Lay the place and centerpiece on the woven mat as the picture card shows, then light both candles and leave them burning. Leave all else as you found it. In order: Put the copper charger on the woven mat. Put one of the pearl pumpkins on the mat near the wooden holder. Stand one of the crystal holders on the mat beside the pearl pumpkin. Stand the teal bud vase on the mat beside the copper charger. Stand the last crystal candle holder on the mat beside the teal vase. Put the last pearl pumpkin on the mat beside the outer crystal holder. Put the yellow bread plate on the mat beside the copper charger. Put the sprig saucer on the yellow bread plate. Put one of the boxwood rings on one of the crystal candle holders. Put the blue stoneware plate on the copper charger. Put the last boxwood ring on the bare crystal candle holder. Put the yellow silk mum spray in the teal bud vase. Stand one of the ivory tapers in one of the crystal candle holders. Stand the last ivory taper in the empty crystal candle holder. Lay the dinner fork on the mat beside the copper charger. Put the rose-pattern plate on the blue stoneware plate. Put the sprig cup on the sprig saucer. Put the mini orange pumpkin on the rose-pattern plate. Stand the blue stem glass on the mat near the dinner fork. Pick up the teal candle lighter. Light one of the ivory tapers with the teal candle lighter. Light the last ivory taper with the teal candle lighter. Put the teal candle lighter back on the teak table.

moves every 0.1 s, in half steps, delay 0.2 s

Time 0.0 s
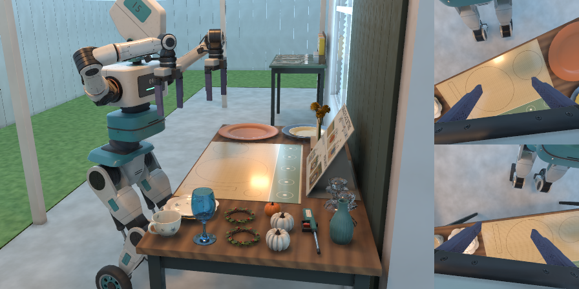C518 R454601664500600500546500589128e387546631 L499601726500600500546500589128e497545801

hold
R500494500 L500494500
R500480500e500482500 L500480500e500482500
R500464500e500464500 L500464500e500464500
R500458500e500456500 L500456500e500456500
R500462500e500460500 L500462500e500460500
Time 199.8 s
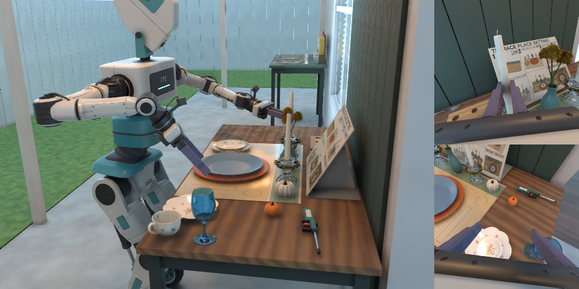C518 R489624573561579512519500402128e373575568 L585625717583519447446499416018e486602813

L506510500
hold
L504510501
L503510500
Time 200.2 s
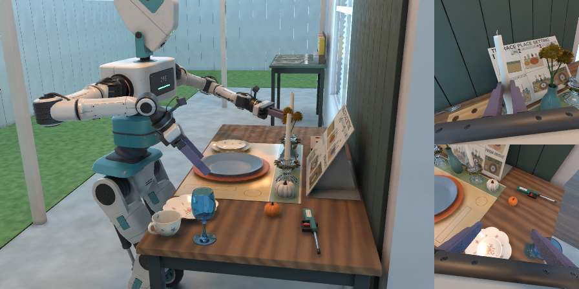C518 R489624573561579512519500402128e373575568 L585625716583520447446500416018e486602813

L503510497
L501510499
L500510497
L503508500
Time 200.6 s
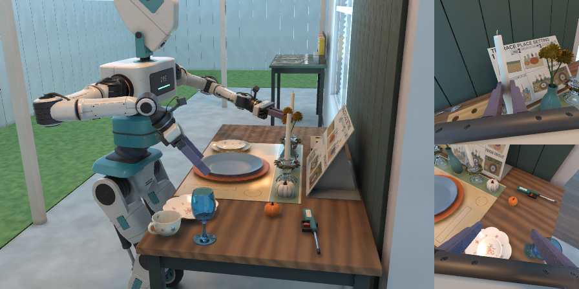C518 R489624573561579512519500402128e373575568 L585625716583520448447500415018e486603813

hold
L501510501
hold
hold
hold
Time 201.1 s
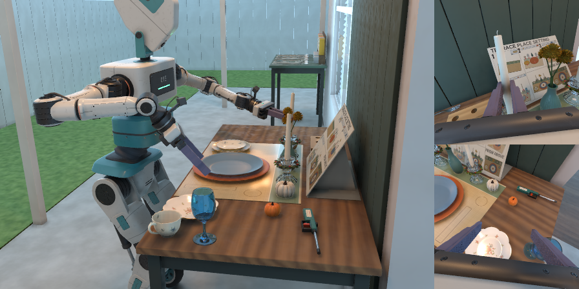C518 R489624573561579512519500402128e373575568 L585625716583520448447500415018e486603813

L500510500
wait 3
L496510499
hold
L496510499
L494512497
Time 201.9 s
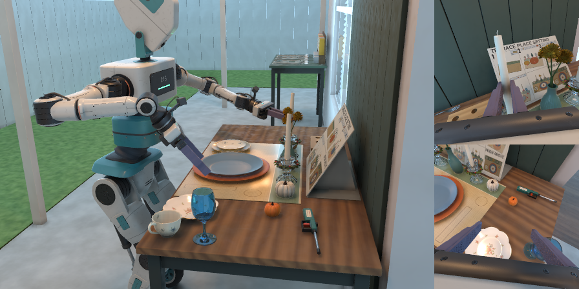C518 R489624573561579512519500402128e373575568 L584625716583519448447501415018e486603813

L492512500
L490512499
L492512500
L493512502
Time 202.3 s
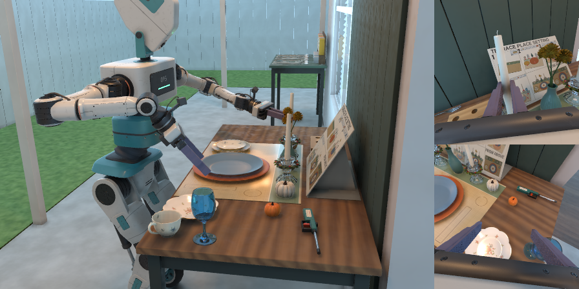C518 R489624573561579512519500402128e373575568 L584625716584518448447501415018e485604813

L492512503
L494514503
L496514504
hold
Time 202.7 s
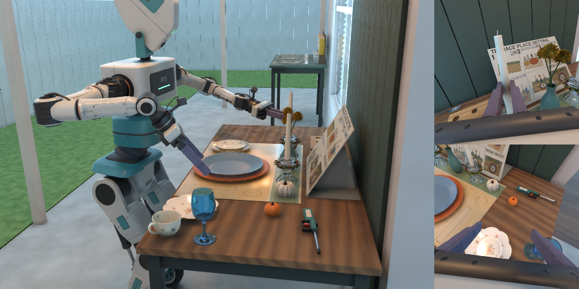C518 R489624573561579512519500402128e373575568 L583625716584518448447501415018e485603813

L499514504
L500514506
L502512507
L503512506
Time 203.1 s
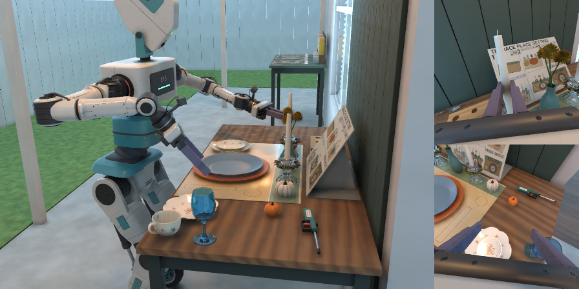C518 R489624573561579512519500402128e373575568 L583625717583518448447500415018e485603813

L503512506
L503512506
L504512504
L503512503
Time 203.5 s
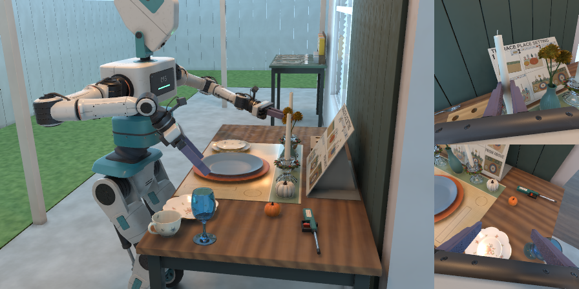C518 R489624573561579512519500402128e373575568 L584625717583519447446499416018e485603813

L500512503
L500512503501500501500
L502512504501504501500
L500512503
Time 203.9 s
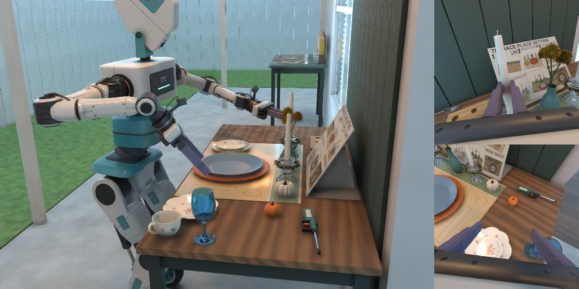C518 R489624573561579512519500402128e373575568 L584625716583519447446500416018e485603813

hold
L499510501
hold
L499512501
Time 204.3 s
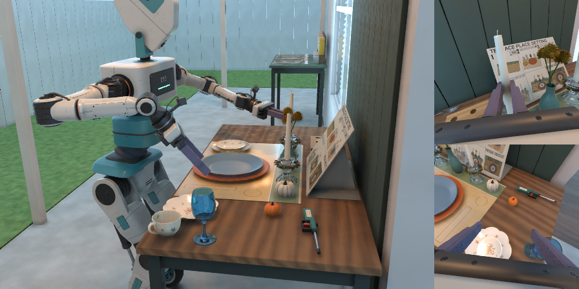C518 R489624573561579512519500402128e373575568 L584625716582519446445500417018e485602813

L500512503503498503500
L500512503503494503500
L502512504503492503500
hold
L500512503501504501500
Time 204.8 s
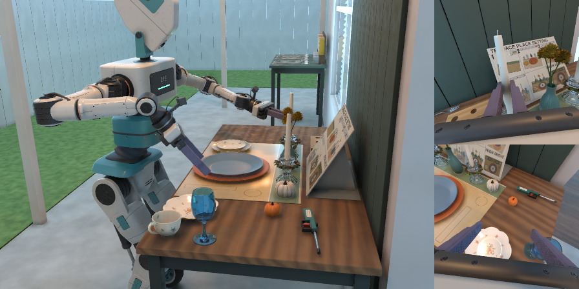C518 R489624573561579512519500402128e373575568 L584625716583519448447500415018e486603813

L499512501501508501500
L499512504
L503512506503496503500
L503512506503492503500
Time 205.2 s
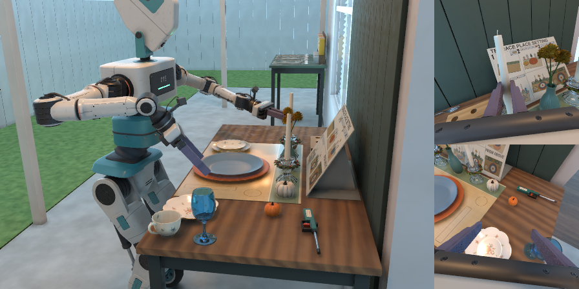C518 R489624573561579512519500402128e373575568 L584625716582518446445500417018e485602813

L500512506
L500512506501500501500
L502512504503506503500
hold
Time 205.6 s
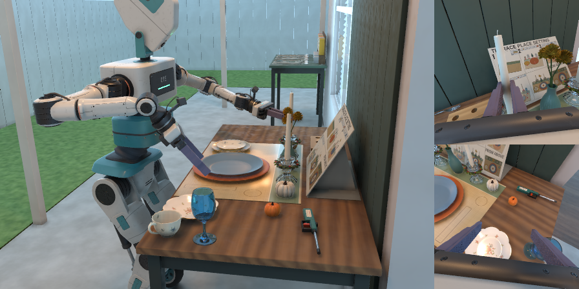C518 R489624573561579512519500402128e373575568 L584625716583519448447500415018e485603813

L503512506503498503500
L503512508501492501500
L503512506503492500500
L503512503504498501500
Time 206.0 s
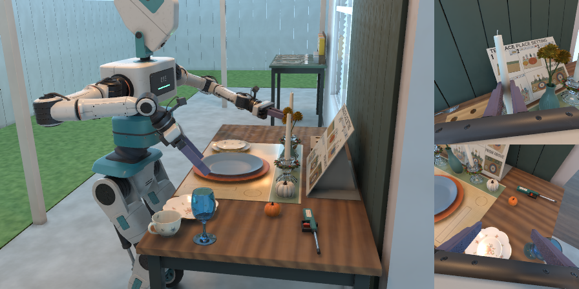C518 R489624573561579512519500402128e373575568 L584625716582519446446499416018e485603813

L500512500503504503500
L499510501501506501500
L499512504501500501500
L500512503501494501500
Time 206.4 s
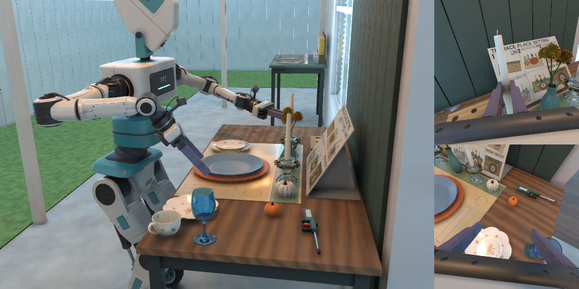C518 R489624573561579512519500402128e373575568 L584625716582519446445500416018e485602813

L499510504503492503500
L497512503503498503500
L496512502503504503500
L496512502503508503500
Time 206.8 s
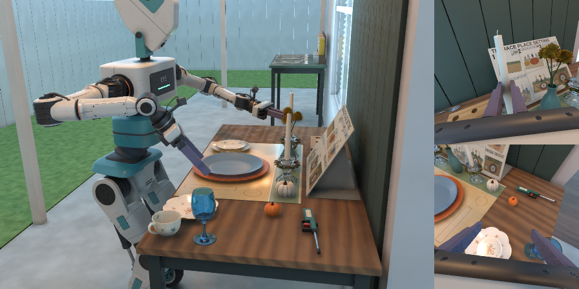C518 R489624573561579512519500402128e373575568 L584625716584519449448500415018e486603813

L496512504502504504500
L497512506502496504500
L497512506503492503500
hold
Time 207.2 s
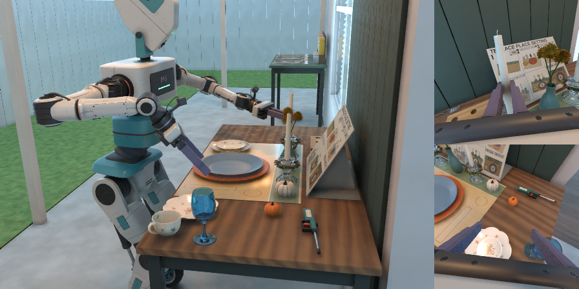C518 R489624573561579512519500402128e373575568 L584625717582518446445500416018e485602813

L499514504502502504500
L500514503502506504500
L501514501
L501512501503498503500
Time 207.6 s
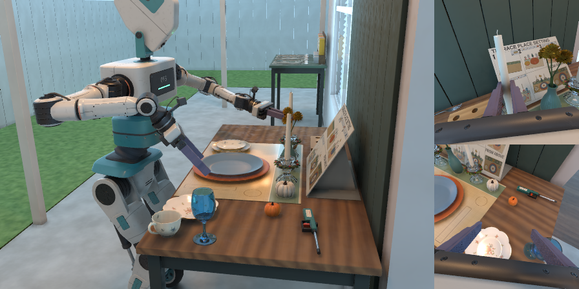C518 R489624573561579512519500402128e373575568 L584625717583518447446500416018e485602813

L503512503503494503500
L501512501501494501500
L501512501501500501500
L501512499501506501500
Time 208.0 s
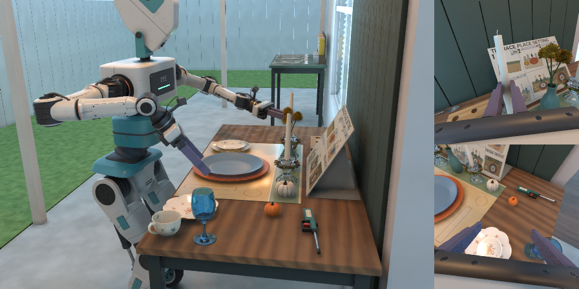C518 R489624573561579512519500402128e373575568 L584625717583519448447500415018e486603813

L501512496
L501510499
L501510499500494503500
L499510499
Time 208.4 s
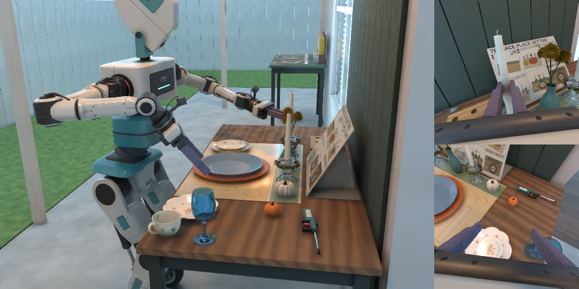C518 R489624573561579512519500402128e373575568 L584625716582519447445501416018e486602813

L497510497
L496510496499506501500
L494510497500508503500
L493512499500502503500
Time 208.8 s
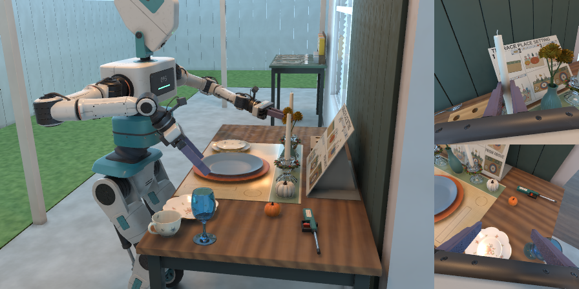C518 R489624573561579512519500402128e373575568 L584625716584519449447501415018e486603813

L494512500500496503500
L494512503499494504500
L494512503
L496512502502504504500
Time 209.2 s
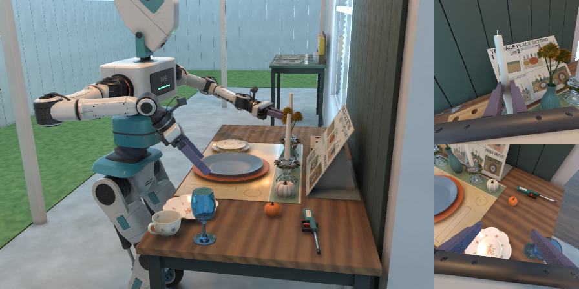C518 R489624573561579512519500402128e373575568 L584625716584518448447501415018e485603813

hold
L496512502
hold
hold
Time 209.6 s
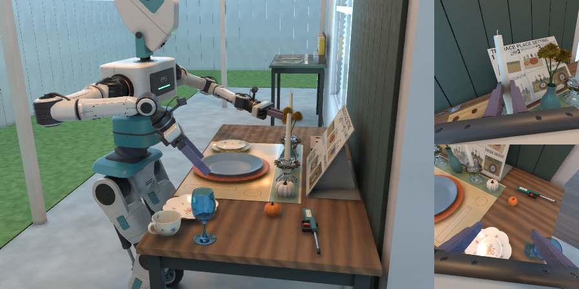C518 R489624573561579512519500402128e373575568 L584625716583518447446501416018e485603813

L499510504496500510500
L500508508492498514500
L503506511488498516500
L505508513483498517500
L505508513482500516500
